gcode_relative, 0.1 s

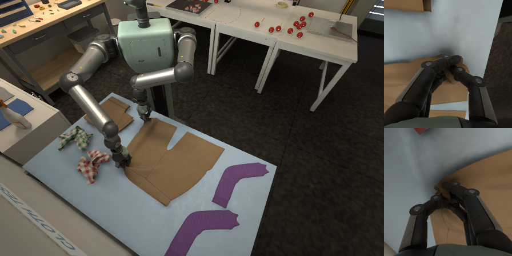R 620 -239 837, 0 -4 -100, -77 64 -2, 0, tips 0 -9 143, 23 -2 145, 0 9 148, -23 -4 143. L 312 -94 863, -3 -3 -100, -67 74 -1, 1, tips 0 10 144, 23 14 139, 0 -9 148, -23 0 145. Base. Camera 1169 60 1824, -59 11 -80, 19 98 0

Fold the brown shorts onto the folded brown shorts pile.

T1 G91 G1 X-0.3 Y1.1 Z4.1 A-0.4 B0.3 C-0.1 S0.0
T2 G91 G1 X3.8 Y4.8 Z9.9 A-0.3 B0.4 C-0.1 S0.0
